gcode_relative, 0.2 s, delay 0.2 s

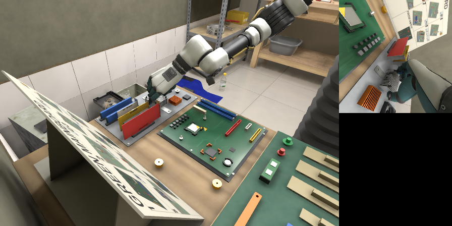R 430 -625 22, -4 -50 -86, 100 -9 0, 36, tips 15 12 124, 15 82 125, 6 44 75, -10 40 66, -21 39 60. Base. Camera 886 -222 441, -62 -47 -62, -61 79 1

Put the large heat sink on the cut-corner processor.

G91 G1 X0.1 Y1.1 Z16.7 A0.3 B0.2 C0.5 S19.3
M100 (thumb) 0.6 3.4 -0.6
M100 (index) 0.2 -3.8 -0.6
M100 (middle) 0.0 0.1 -2.6
M100 (ring) 0.0 0.0 -2.6
M100 (little) 0.0 0.0 -1.3
